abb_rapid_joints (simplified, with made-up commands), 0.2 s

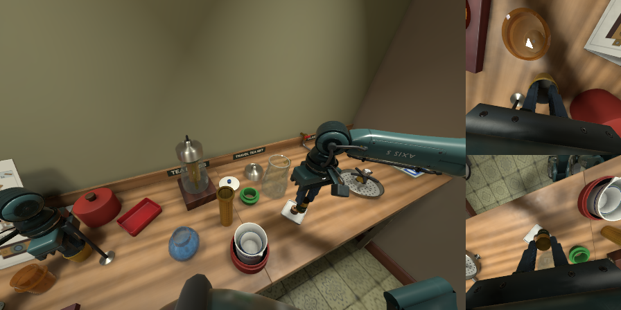R joints 97 71 -99 124 -89 87 -131, 366 -286 953, 1 0 -100, -8 100 0, 28. L joints 92 73 -113 104 86 -69 -38, 405 393 843, -1 -1 -100, 93 36 -1, 21. Torso joints 388. Base. Camera 115 -17 1332, 79 -16 -59, -19 -98 0
T_ROB_R: MoveAbsJ [97.4,70.7,-98.9,124.4,-89.3,86.8,-131.4], v10, fine, tool0;
T_ROB_R: g_MoveTo 27.9;
T_ROB_L: MoveAbsJ [92.2,73.5,-113.3,103.6,85.9,-69.4,-38.3], v10, fine, tool0;
T_ROB_L: g_MoveTo 21.0;
Set_torso [388.0];
Set_base [0.0,0.0,0.0];

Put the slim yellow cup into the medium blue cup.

T_ROB_R: g_MoveTo 23.7;
T_ROB_L: MoveAbsJ [92.3,73.5,-113.2,103.7,85.9,-69.6,-38.4], v10, fine, tool0;
T_ROB_L: g_MoveTo 23.4;
Set_base [-0.2,-0.2,0.0];
